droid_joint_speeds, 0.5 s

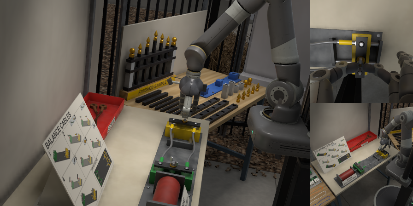R joints 31 12 10 134 -14 39 68, 411 -135 953, 1 0 -100, -10 -99 0, 10, tips 0 -20 158, 30 98 175, 0 13 161, -30 95 176. Torso joints 776. Camera 548 1756 1751, 0 -93 -38, -99 -5 13

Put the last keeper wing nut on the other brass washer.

[0.00, 0.04, -0.01, 0.01, 0.02, -0.06, 0.00, 1.00, 0.000, 0.000, 0.000, 0.000, 0.000, 0.000, 0.000, 0.000, 0.000, 0.000, 0.000, 0.000, 0.000]
